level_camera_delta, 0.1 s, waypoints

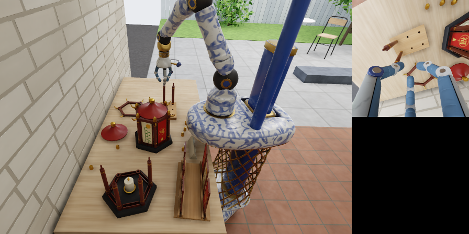R -47 541 1086, 1 100 0, -77 0 -64, 31, tips 0 -24 147, 20 12 147, -20 12 146. Base. Camera 765, 3 60 80, 100 -4 0

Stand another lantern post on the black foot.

R497521552501500500499t500500500i500499500m500499500 B500499500
